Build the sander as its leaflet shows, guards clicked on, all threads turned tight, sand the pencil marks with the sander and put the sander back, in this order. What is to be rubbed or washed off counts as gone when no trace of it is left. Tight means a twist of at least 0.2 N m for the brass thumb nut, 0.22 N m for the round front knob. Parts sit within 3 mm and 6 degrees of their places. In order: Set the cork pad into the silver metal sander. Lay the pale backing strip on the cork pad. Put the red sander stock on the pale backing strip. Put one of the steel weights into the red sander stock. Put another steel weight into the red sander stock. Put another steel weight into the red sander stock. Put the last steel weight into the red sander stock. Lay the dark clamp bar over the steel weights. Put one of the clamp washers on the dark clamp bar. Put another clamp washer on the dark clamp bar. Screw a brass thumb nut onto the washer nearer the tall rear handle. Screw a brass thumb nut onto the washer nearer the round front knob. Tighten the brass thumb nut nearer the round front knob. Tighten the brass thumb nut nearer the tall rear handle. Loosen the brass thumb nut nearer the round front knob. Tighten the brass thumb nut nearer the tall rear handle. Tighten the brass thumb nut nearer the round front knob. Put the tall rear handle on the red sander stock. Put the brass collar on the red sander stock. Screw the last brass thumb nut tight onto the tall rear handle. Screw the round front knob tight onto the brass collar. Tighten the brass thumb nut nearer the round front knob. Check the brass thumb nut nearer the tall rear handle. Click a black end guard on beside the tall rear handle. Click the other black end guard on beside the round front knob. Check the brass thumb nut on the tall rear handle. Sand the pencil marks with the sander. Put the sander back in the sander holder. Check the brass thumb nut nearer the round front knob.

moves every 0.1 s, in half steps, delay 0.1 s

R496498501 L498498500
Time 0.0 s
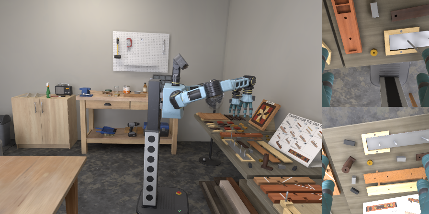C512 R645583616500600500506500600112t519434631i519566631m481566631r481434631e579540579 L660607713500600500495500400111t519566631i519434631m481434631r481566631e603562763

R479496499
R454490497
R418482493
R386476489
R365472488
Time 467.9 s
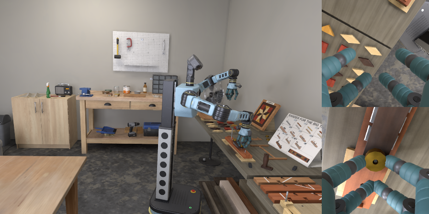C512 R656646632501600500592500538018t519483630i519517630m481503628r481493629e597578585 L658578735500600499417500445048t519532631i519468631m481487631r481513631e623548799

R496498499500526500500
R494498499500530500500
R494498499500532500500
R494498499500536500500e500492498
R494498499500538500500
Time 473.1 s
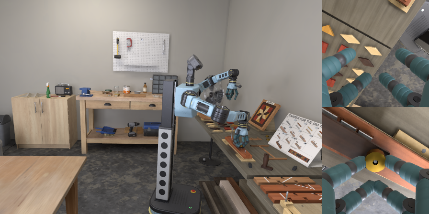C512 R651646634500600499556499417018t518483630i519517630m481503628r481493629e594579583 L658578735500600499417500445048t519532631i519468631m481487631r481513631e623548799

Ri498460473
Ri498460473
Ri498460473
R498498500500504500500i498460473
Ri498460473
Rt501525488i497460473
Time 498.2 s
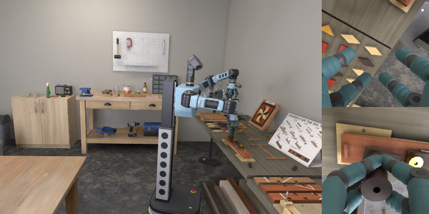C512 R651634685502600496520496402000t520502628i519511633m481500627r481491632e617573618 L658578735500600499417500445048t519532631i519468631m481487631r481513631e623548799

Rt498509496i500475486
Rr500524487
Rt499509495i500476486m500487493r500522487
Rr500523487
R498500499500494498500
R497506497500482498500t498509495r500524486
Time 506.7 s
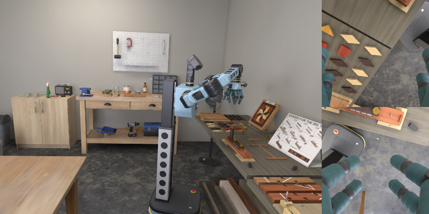C512 R630564625503600499532498405036t518474631i519526631m481526631r481474631e576537579 L658578735500600499417500445111t518566631i519434631m481434631r481566631e623548799

R484546403503500503500
R490586445501500504500
R496592476501500504500
R496568493
R498538499
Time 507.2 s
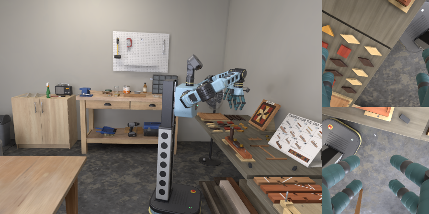C512 R628575613500600500532500405036t518474631i519526631m481526631r481474631e568545572 L658578735500600499417500445111t518566631i519434631m481434631r481566631e623548799

hold
hold
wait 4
R497498503
hold
hold
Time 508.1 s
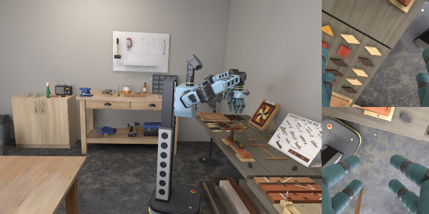C512 R628577613500600500532500405036t518474631i519526631m481526631r481474631e567546572 L658578735500600499417500445111t518566631i519434631m481434631r481566631e623548799

hold
hold
R498500500 B500501494
B501504481
B503508466
B504511453
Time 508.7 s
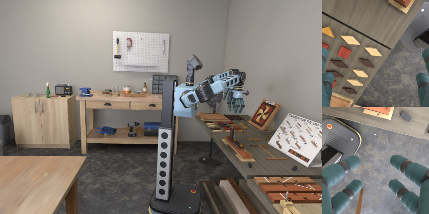C512 R625578611500600500529500404036t518474631i519526631m481526631r481474631e562546573 L659578732500600499415500448111t518566631i519434631m481434631r481566631e629548796

B504514442
B505516432
B506517426
B506517424
B506517424
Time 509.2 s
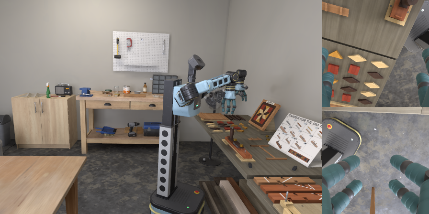C512 R608577602500600500506500400036t518474631i519526631m481526631r481474631e536546580 L669578712500600499405500469111t518566631i519434631m481434631r481566631e655548780

B506516427
B505515434
B504513444
B503510455
B502507468
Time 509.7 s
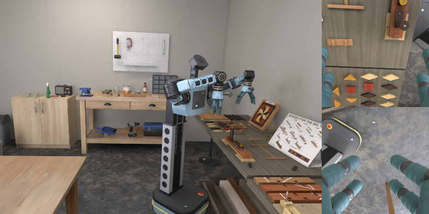C512 R589578597500600500482500402036t518474631i519526631m481526631r481474631e515546592 L674578689500600500400500492111t518566631i519434631m481434631r481566631e676548761

B501504483
hold
hold
L501502504500498500500t500499500i500501500m500501500r500499500 B500500500
L517518510500492500500t500488500i500512500m500512500r500488500
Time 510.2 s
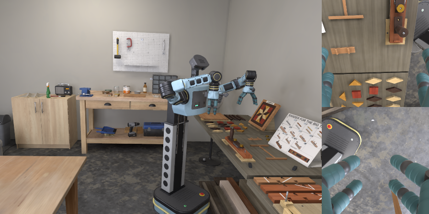C512 R585578597500600500478500402036t518474631i519526631m481526631r481474631e512546594 L674578685500600500400500497111t518566631i519434631m481434631r481566631e678548758

L538542520500482500500
L566570533500470500500t500488500i500511500m500511500r500489500
L587592542500460500500t500489499i500510499m500510499r500490499
L601608551500454500500t500488497i500510500m500511500r500490500
L609616556500450498500t500488491i500511496m500511495r500490496
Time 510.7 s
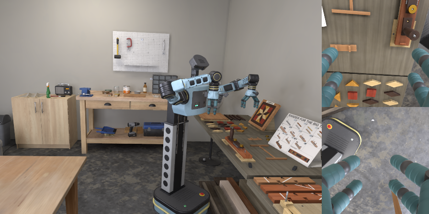C512 R585578597500600500478500403036t518474631i519526631m481526631r481474631e512546594 L685589690499600500402499480084t519549631i519449631m481449631r481551631e677555764

L613620557500450498500t500483483i500511489m500512488r500489489
L613622557501448498500t500485484i500514485m500515484r500486485
L613622557501448498500t500488487i500515483m500514484r500485483
L613622557501448496500t500492493i500513487m500512488r500488487
L615620556501448496500t500498497i500510490m500509491r500491490e503520495
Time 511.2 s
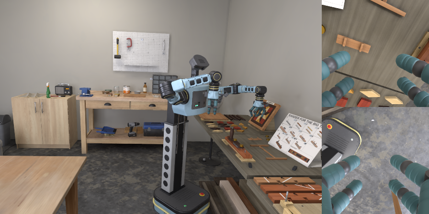C512 R585578597500600500478500403036t518474631i519526631m481526631r481474631e512546594 L707613700498600500415498448042t519527612i519468616m481469616r481532616e676563770

L615620558501448496500t500497499i500503497m500503497r500493495e508516484
L615620558499448496500t500498499i500502498m500502498r500497498e514516472
L613620557499448496500t500499499i500502499m500502499r500498499
L606614554499452496500t500494496i500511494m500510494r500491495
L596602548501456496500t500498499i500503499m500502499r500497499
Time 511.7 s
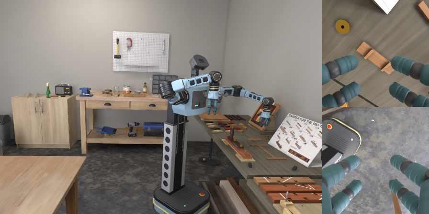C512 R585578597500600500478500403036t518474631i519526631m481526631r481474631e512546594 L730637711498600500438499421032t519523609i519475610m481476610r481524609e679567764

L578580539501464494500t500500501r500500501
L556558527501474494500i500497502r500503502
L533534517t500502501r500503501
L516516506499492496500
Li500499500
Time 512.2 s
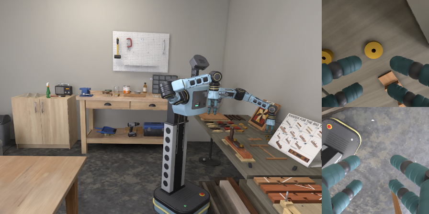C512 R585578597500600500478500403036t518474631i519526631m481526631r481474631e512546594 L743651717499600500455500411029t519523609i519478609m481477609r481523609e681572756

L500498500
hold
hold
hold
L496520499
L496542499
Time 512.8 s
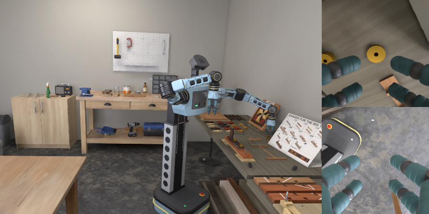C512 R585578597500600500478500403036t518474631i519526631m481526631r481474631e512546594 L744651717500600500457500410030t519523609i519477609m481477609r481523609e681572755

L496558499502502500500
L496560499
L498554499
L496546499
L496530501
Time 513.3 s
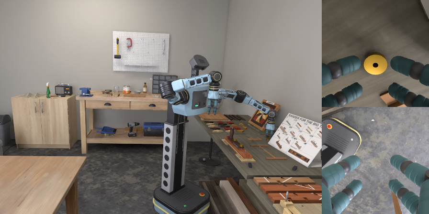C512 R585578597500600500478500403036t518474631i519526631m481526631r481474631e512546594 L743662717500600501456500410030t519523609i519477609m481477609r481523609e682577751

hold
hold
hold
hold
L498500500
L498504500
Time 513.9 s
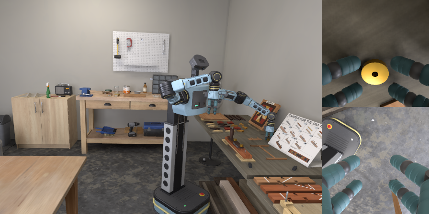C512 R585578597500600500478500403036t518474631i519526631m481526631r481474631e512546594 L743665717500600500456500410030t519523609i519477609m481477609r481523609e682578750

L498506500
L498508500
L498508500
L498508500
L498498500
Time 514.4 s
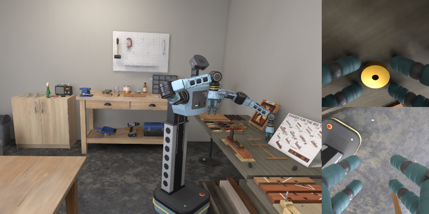C512 R585577597500600500478500403036t518474631i519526631m481526631r481474631e512546594 L743666717500600500456500410029t519523609i519477609m481477609r481523609e682579749

hold
hold
hold
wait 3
L496500501498498500500
L496502501
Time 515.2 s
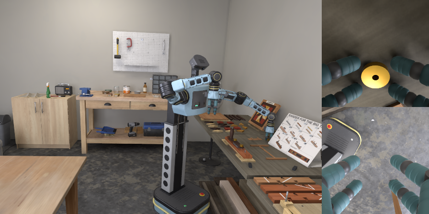C512 R585578597500600500478500403036t518474631i519526631m481526631r481474631e512546594 L743666717500600500456500410030t519523609i519477609m481477609r481523609e682579750

L496504501
L496506501
L498498500
hold
hold
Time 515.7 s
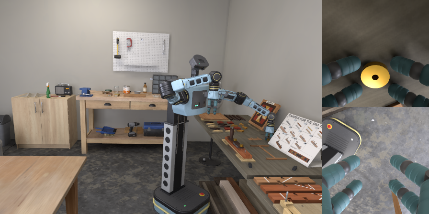C512 R585578597500600500478500403036t518474631i519526631m481526631r481474631e512546594 L743666717500600500457500410029t519523609i519477609m481477609r481523609e682579750

Lt500501501
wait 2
L496498501t500495500i500505500m500505500r500495500
hold
Lt500495500i500505500m500505500r500495500
Lt500495500i500505500m500505500r500495500
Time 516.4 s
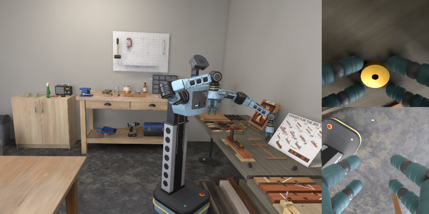C512 R585578597500600500478500403036t518474631i519526631m481526631r481474631e512546594 L743666717500600500457500410021t519519609i519481609m481481609r481519609e681579750

Lt500495500i500505500m500505500r500495500
Lt500495500i500505500m500505500r500495500
Lt500495500i500505500m500505500r500495500
Lt500495500i500505500m500505500r500495500
Lt500501500i500505500m500505500r500495500
